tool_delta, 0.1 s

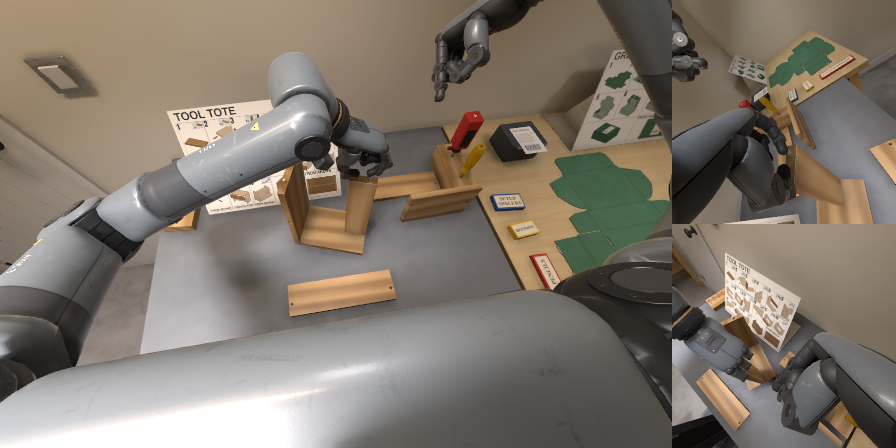R 178 273 386, -18 77 -61, -45 48 75, 0, tips 23 43 81, 23 47 124, 6 44 75, -13 40 67. L 54 411 329, 0 100 0, -94 0 -33, 4, tips 17 -31 107, 25 -60 108, 6 -44 74, -13 -40 66. Base. Head -9 62. Camera 698, 0 89 46, 100 0 0

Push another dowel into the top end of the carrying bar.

R500500500t501500499i500501500m500500500r500500500 L499500515499500500501t500500500i500499501m500500500r500500500 B500500500
